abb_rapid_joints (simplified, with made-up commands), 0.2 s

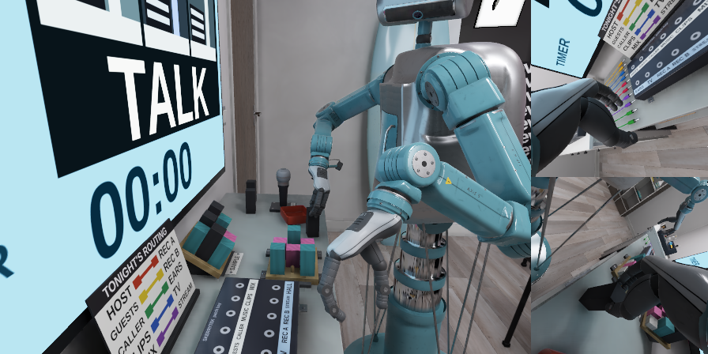R joints 64 41 -98 122 48 -39 -18, 326 -38 86, 29 7 -95, -21 98 1, 30, tips 14 23 124, 20 68 125, 4 68 125. L joints -20 23 45 134 19 -87 -2, 266 541 165, -14 32 -94, -92 -40 0, 58, tips 15 -10 124, 21 -83 125, 4 -84 125. Torso joints 336. Base. Camera 344 987 482, 13 -95 -27, -99 -13 -1
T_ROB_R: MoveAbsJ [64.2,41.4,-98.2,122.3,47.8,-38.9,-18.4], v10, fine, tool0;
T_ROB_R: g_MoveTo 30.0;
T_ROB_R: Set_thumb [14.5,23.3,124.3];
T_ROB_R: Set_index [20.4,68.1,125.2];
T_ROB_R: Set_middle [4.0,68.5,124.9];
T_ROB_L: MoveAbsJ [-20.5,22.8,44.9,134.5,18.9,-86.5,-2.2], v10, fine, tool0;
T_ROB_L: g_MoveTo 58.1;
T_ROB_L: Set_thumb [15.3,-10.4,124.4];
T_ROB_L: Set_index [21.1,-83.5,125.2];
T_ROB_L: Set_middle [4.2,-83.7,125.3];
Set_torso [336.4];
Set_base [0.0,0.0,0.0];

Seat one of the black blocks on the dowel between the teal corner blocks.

T_ROB_R: MoveAbsJ [66.0,41.7,-96.9,125.2,48.8,-41.8,-16.6], v100, fine, tool0;
T_ROB_R: g_MoveTo 15.3;
T_ROB_R: Set_thumb [18.5,53.5,114.3];
T_ROB_R: Set_index [19.9,46.6,118.2];
T_ROB_R: Set_middle [4.5,57.5,121.2];
T_ROB_L: MoveAbsJ [-20.5,22.8,45.0,134.5,19.0,-86.5,-2.3], v10, fine, tool0;
T_ROB_L: Set_thumb [15.4,-10.3,124.4];
T_ROB_L: Set_index [21.1,-83.9,125.6];
